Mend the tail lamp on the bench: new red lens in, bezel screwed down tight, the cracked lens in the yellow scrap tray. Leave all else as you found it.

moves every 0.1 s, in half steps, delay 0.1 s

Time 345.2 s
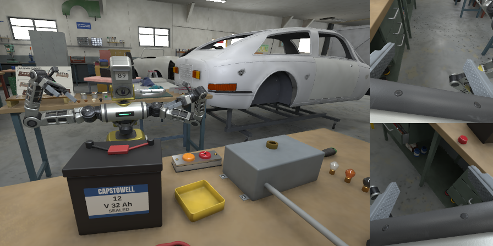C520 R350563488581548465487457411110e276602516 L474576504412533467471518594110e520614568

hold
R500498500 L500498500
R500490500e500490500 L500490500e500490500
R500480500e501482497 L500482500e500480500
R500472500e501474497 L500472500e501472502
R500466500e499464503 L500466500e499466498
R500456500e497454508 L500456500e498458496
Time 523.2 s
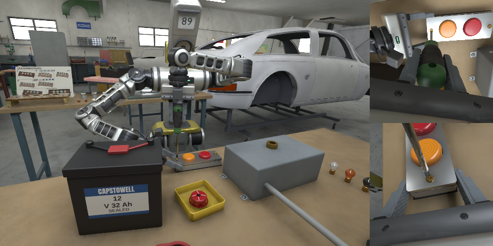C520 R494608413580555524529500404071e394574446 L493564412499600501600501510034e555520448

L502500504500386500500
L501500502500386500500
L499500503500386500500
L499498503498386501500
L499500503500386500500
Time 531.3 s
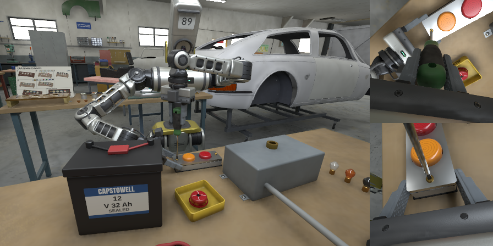C520 R494608413581554523528500404071e394574446 L493566412499600501590501456034e555522447

L503468503500454500500
L506486504500414500500
L512494503500394500500
L516496506500390500500e519478509
L521496508500390500500
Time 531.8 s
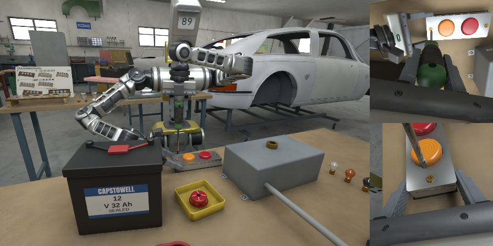C520 R494608413580554524529500404071e394574446 L494560412499600501600501510034e556518448

L525496511500390500500
L527496512500390500500
L530496513500390500500
L532496514500390500500
L535496515500392500500
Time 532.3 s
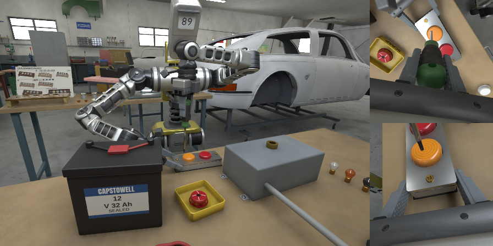C520 R494608413580554524529500404071e394574446 L501559415499600499542501591034e564512452

L537496514500392500500
L540496515500390500500e532474523
L540496515500390500500e531472526
L540496515500390500500e531474526
L539498513500390500500e528478525
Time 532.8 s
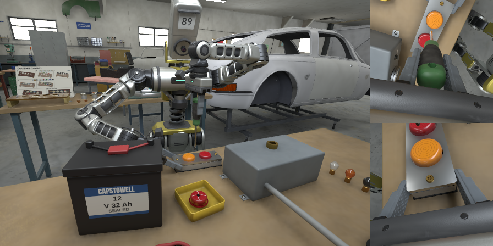C520 R494608413580554524529500404071e394574446 L511558419500600498445501583034e573506457

L538498512500390500500e525478526
L536498512500390500500e523478527
L535498511500390500500e520476526
L533500510500390500500e516476526
L530500509500390500500
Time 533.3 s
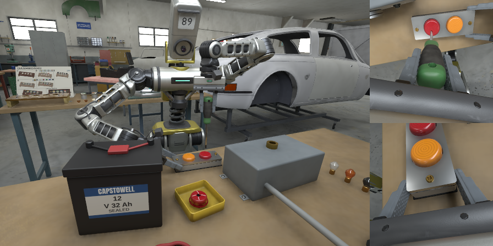C520 R494608413580554524529500404071e394574446 L522558423501600499400501495034e580500465

L527500508500392500500
L525500506502392499500
L519502504500390500500
L516502502499390498500e494472520
L512502501500390500500
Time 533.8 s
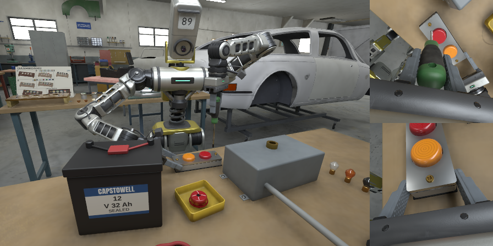C520 R494608413580554524529500404071e394574446 L529558424501600501453501412034e582494471

L507502501500398500500
L504502500500436500500
hold
hold
L500498500500500500500
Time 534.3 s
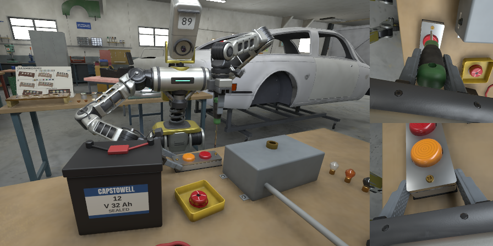C520 R494608413580554524529500404071e394574446 L531558424501600501521501402034e581490474

L500502500
L504514500
L509526500
L508524499
L504518498
L500516500
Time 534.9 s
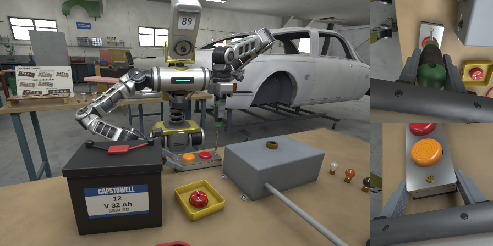C520 R494608413580554524529500404071e394574446 L532562424501600501521501402034e582491473

L498516501500506500500
L498510501500544500500
L499506503500584500500
L501506502500602500500
L501506502500604500500
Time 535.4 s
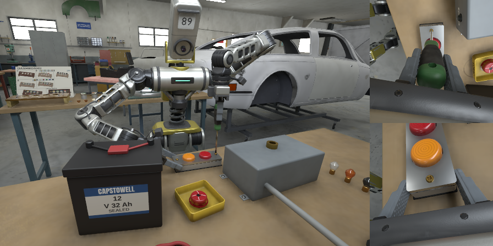C520 R494608413580554524529500404071e394574446 L532565424501600501490501401034e583494471

L502506504500604500500e512522492
L502506504500606500500
L502506504500606500500
L501506502500600500500
L501506502502562499500
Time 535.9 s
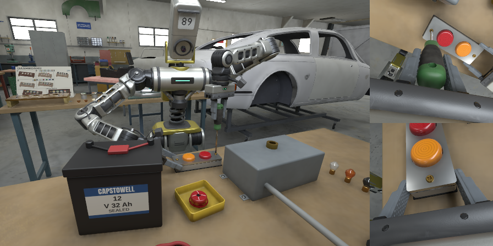C520 R494608413580554524529500404071e394574446 L532565425501600499412501453034e587500470

L500506500500522500500
L501506502500506500500
hold
hold
L503506501500544500500
